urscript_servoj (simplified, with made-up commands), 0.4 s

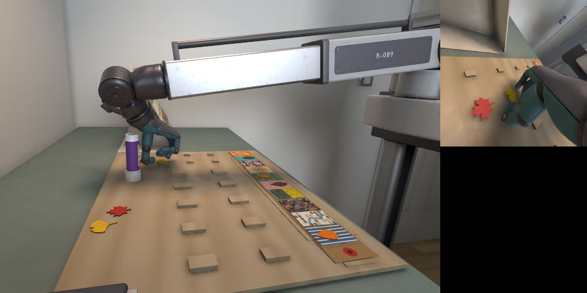R joints 10 80 320 -25 -111 139, 729 -201 877, -4 -2 -100, -88 -47 4, 16, tips 17 23 104, 17 73 106, 6 36 87, -9 32 79, -18 32 71. Torso joints 706. Base. Camera 830 454 1100, -37 -89 -26, -93 36 5
servoj([0.1687, 1.4035, 0.320, -0.4295, -1.9454, 2.4343])
rq_move(210)
set_thumb([0.017, 0.023, 0.104])
set_index([0.017, 0.073, 0.106])
set_middle([0.006, 0.036, 0.087])
set_ring([-0.009, 0.032, 0.079])
set_little([-0.018, 0.032, 0.071])
set_torso([0.706])
set_base([0.000, 0.000, 0.0000])

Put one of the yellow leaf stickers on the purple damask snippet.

servoj([0.1727, 1.3989, 0.320, -0.4308, -1.9392, 2.4329])
rq_move(224)
set_thumb([0.017, 0.027, 0.104])
set_index([0.017, 0.068, 0.105])
set_ring([-0.009, 0.031, 0.078])
set_base([0.000, 0.000, -0.0001])
